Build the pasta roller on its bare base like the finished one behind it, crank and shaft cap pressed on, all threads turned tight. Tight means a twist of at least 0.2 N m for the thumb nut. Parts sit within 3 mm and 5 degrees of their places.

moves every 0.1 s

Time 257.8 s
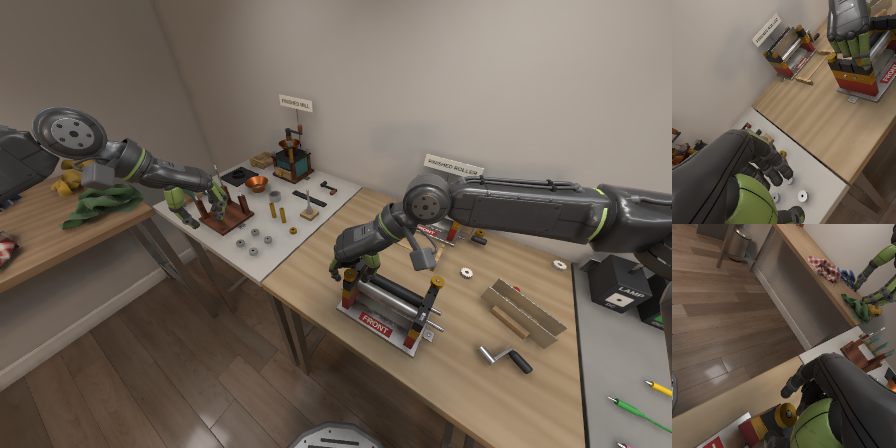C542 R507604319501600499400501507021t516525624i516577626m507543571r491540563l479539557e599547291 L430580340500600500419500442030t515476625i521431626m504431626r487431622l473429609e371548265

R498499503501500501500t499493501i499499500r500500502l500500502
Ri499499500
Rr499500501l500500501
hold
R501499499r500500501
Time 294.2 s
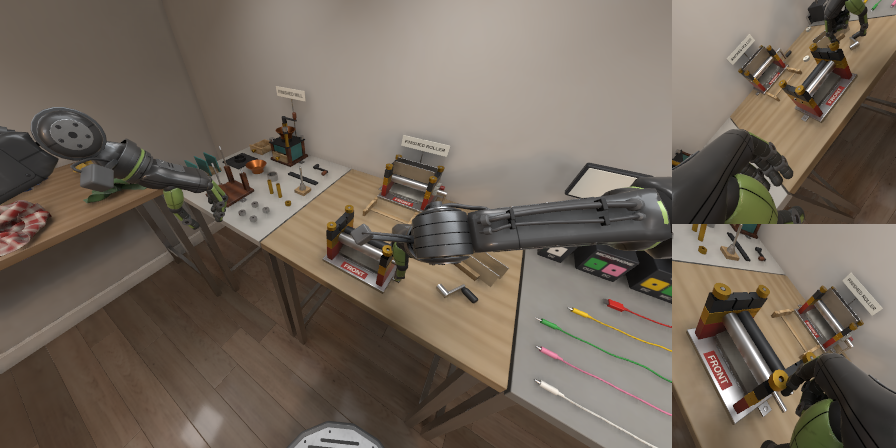C542 R531604327501600500511500599033t515514624i515581626m506543574r490540566l478539560e601536287 L429580339500600500419500442030t515476625i521431626m504431626r487431622l473429609e370549265

R478499498i503492500
R477499504
R483500511
R495502514i501506500
R505500511i497506500
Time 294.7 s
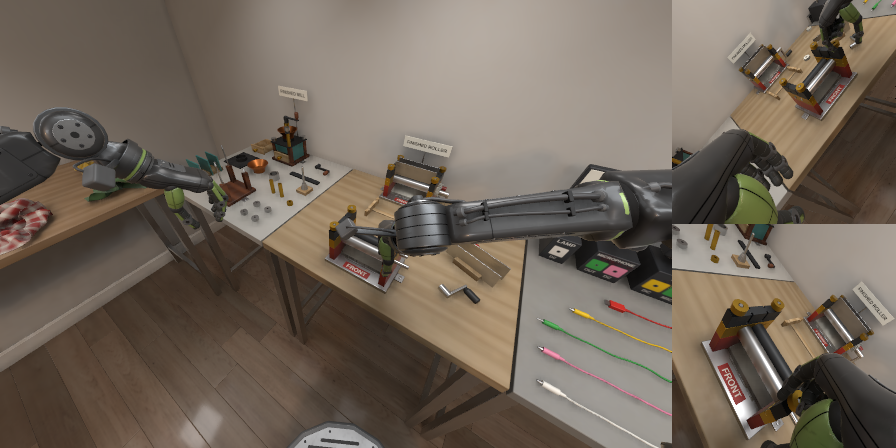C542 R526604331501600499508501600029t515514624i519574625m506543574r490540566l478539560e598537290 L430581340501600500419501442030t515476625i521431626m504431626r487431622l473429609e372548265

R511499507i496506500
R514499503
R515499499i498502500
R513499494i497499499
R511499490
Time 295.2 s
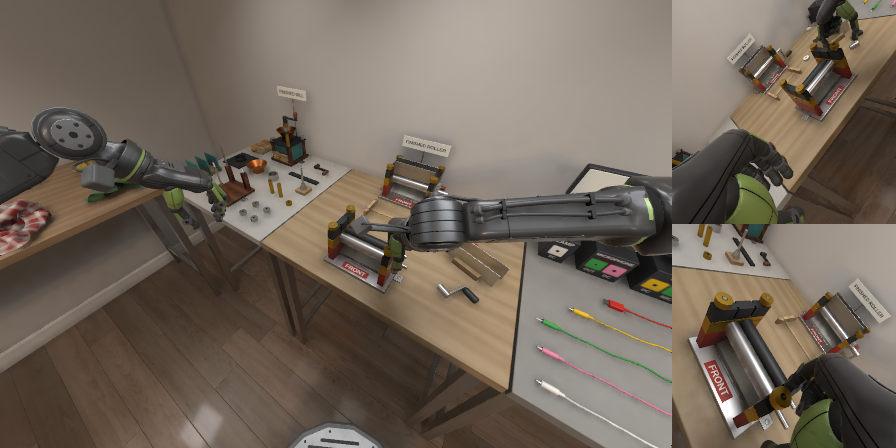C542 R531604332500600500507500600034t515514624i515584625m506543574r490540566l478539560e602537287 L430580339500600500419500442030t515476625i521431626m504431626r487431622l473429609e371548265

R507500488i498495499
R502500486i500493500e500497498
R496499487
R490499490i501494500
R486499494i502494500
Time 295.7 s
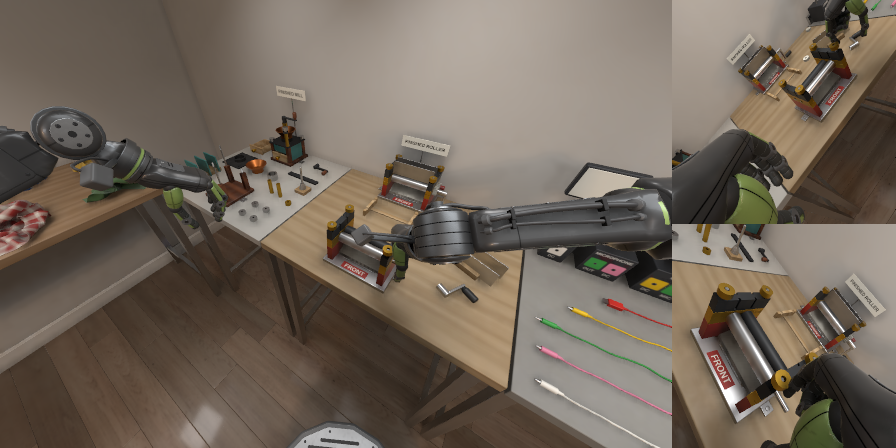C542 R531604327501600500509500600032t515514624i513579625m507543574r490540566l478539560e602536287 L429580339500600500419500442030t515476625i521431626m504431626r487431622l473429609e370549265

R482499498i502494500
R480499504i502498501
R485500511i502504501
R494501514i501508501
R503501513i500510501
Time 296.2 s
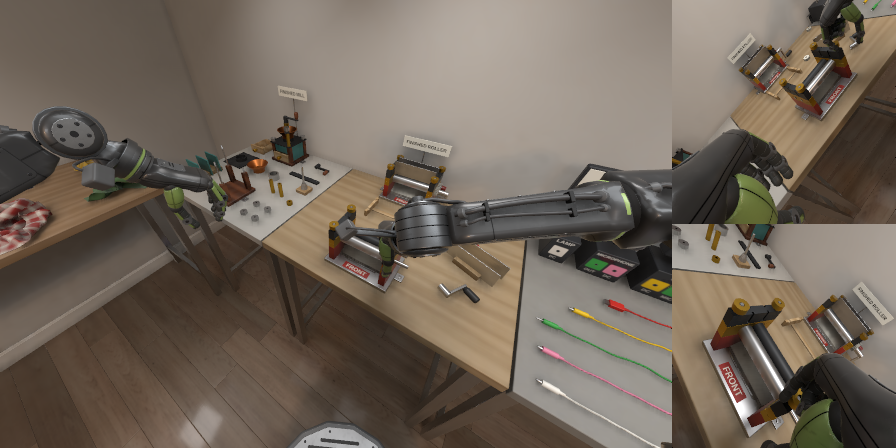C542 R525604331501600499507500600029t515514624i516574625m507543574r490540566l478539560e598536291 L430580340501600500419501442030t515476625i521431626m504431626r487431622l473429609e372548265

R510500510i499509501
R514499505i499506500
R512499501i498505500
R506499499
Ri499499500
